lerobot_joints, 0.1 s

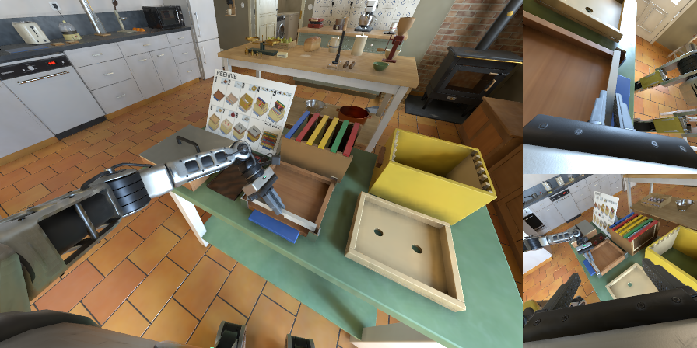R joints -19 56 71 126 -64 91 -16, 302 -355 380, 62 60 -50, 67 -74 -6, 110. L joints 56 23 -72 69 -70 76 -72, 422 4 54, -40 -65 -64, -91 35 22, 14. Torso joints 439. Base. Head 9 46. Camera 119 13 514, 69 11 -72, 15 -99 0
{"right_j1.pos": -18.5, "right_j2.pos": 55.8, "right_j3.pos": 70.7, "right_j4.pos": 126.3, "right_j5.pos": -63.5, "right_j6.pos": 91.5, "right_j7.pos": -16.2, "right_grip.pos": 100, "left_j1.pos": 55.7, "left_j2.pos": 22.8, "left_j3.pos": -71.8, "left_j4.pos": 68.7, "left_j5.pos": -69.9, "left_j6.pos": 76.2, "left_j7.pos": -72.5, "left_grip.pos": 12, "t1.pos": 439.4, "forward.pos": 0.0, "left.pos": 0.0, "turn_left.pos": 0.0, "pan.pos": 8.9, "tilt.pos": 46.0}

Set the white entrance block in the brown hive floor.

{"right_j1.pos": -18.5, "right_j2.pos": 55.9, "right_j3.pos": 70.6, "right_j4.pos": 126.3, "right_j5.pos": -63.5, "right_j6.pos": 91.4, "right_j7.pos": -16.2, "right_grip.pos": 100, "left_j1.pos": 54.4, "left_j2.pos": 24.9, "left_j3.pos": -71.4, "left_j4.pos": 72.5, "left_j5.pos": -71.8, "left_j6.pos": 72.4, "left_j7.pos": -73.8, "left_grip.pos": 0, "t1.pos": 439.4, "forward.pos": 0.0, "left.pos": 0.0, "turn_left.pos": 0.0, "pan.pos": 8.8, "tilt.pos": 45.9}
